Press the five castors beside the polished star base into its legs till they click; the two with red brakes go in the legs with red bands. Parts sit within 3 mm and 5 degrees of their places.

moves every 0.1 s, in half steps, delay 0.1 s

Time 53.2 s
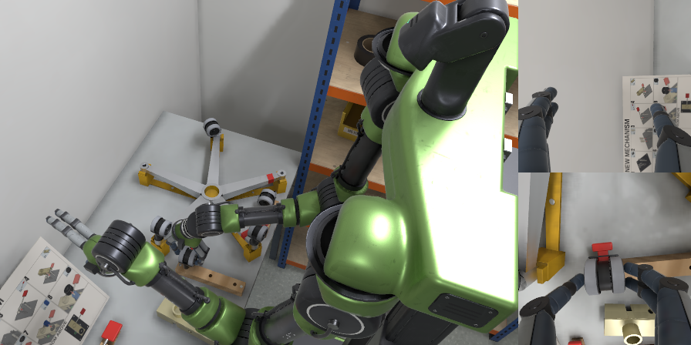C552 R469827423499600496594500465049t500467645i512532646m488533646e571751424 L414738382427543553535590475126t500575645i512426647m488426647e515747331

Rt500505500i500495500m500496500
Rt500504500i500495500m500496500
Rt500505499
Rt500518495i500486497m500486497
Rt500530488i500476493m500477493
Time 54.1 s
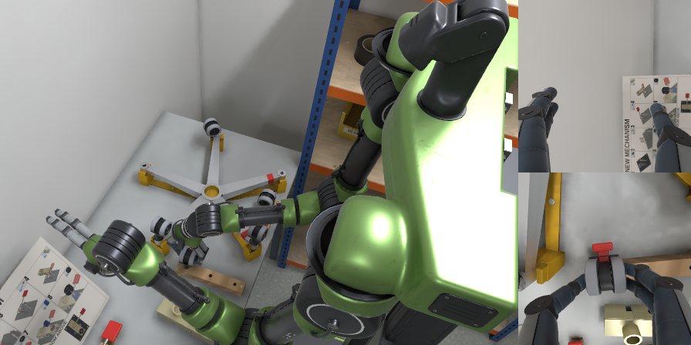C552 R469827423499600496594500465040t500473644i512530647m488530646e571751424 L414738382427543553535590475126t500575645i512426647m488426647e515747331

hold
R502478500
R502454502
R502428502
R502408502
R502388500
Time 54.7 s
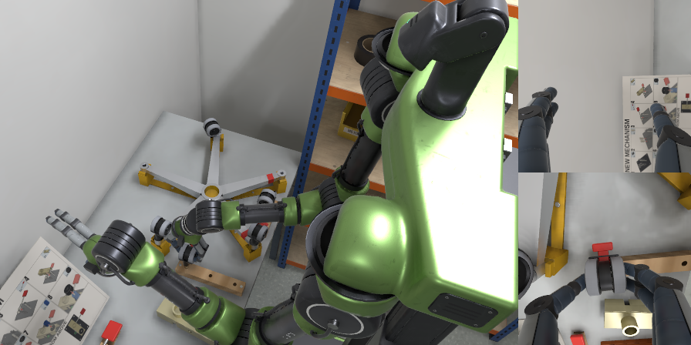C552 R469819423498600496594500465040t500473644i512530647m488530646e573751424 L414738382427543553535590475126t500575645i512426647m488426647e515747331

R505376503
R517376515500510500500
R535390534500522498500
R561426562500538498500
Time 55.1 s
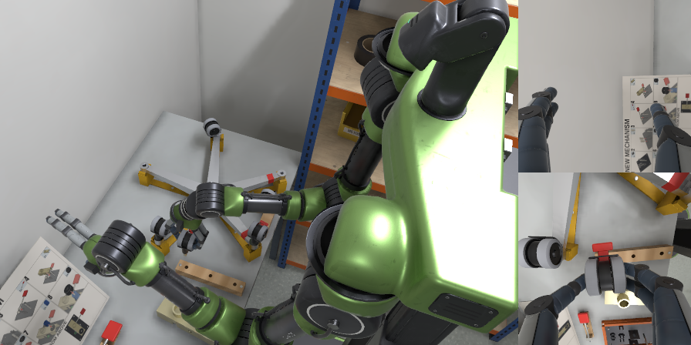C552 R471799424498600497593501462040t500473644i512530647m488530646e575752424 L414738382427543553535590475126t500575645i512426647m488426647e515747331

R579460583499550496500
R592486596499560496500
R595496600500562498500
R595500600500564498500
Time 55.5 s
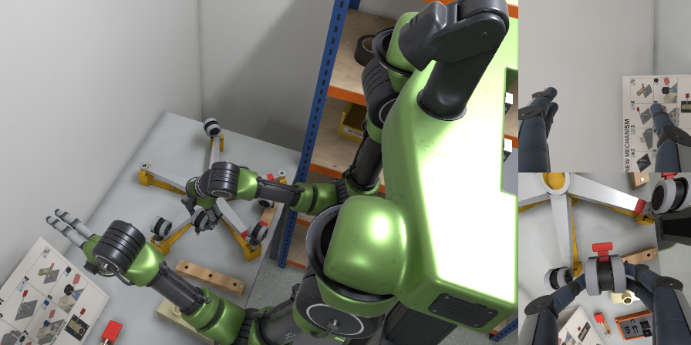C552 R484792438498600496578499437040t500473644i512530647m488530646e585752424 L414738382427543553535590475126t500575645i512426647m488426647e515747331

R595500600502564498500
R595500600501564496500
R595500602501564496500
R595500602501564496500
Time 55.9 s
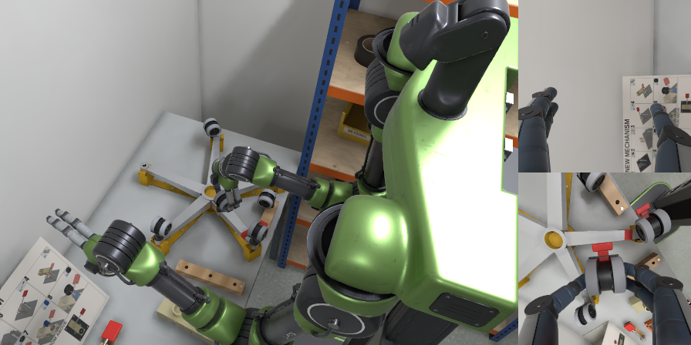C552 R499792455498600496549498413040t500473644i512530647m488530646e593751421 L414738382427543553535590475126t500575645i512426647m488426647e515747331

R597502601501564496500
R597502601501564496500
R597502599501564496500
R593500600502562498500
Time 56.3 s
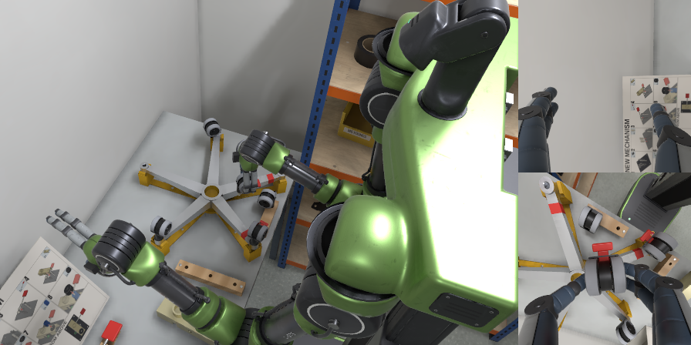C552 R516792472498600496514496401040t500473644i512530647m488530646e594750416 L414738382427543553535590475126t500575645i512426647m488426647e515747331

R590502597502560498500
R579508584502552498500
R564516567501542496500
R541522543502526498500
